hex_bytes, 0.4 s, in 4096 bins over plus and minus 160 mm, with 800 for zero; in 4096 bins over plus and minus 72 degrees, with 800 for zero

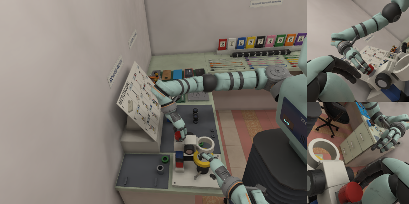R 34 611 541, -3 100 1, 48 3 -88, 31, tips 12 16 105, 18 59 106, 3 59 105. L 116 610 383, -30 77 56, 35 64 -68, 54, tips 12 -6 105, 17 -73 105, 3 -73 105. Base. Camera 1681, -8 62 78, 99 12 0

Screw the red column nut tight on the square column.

8068037FC805807CC9D2280C8037FE8017EC7FF7FF7E580A8017F980680080080053E800800800800800800800800800800800800
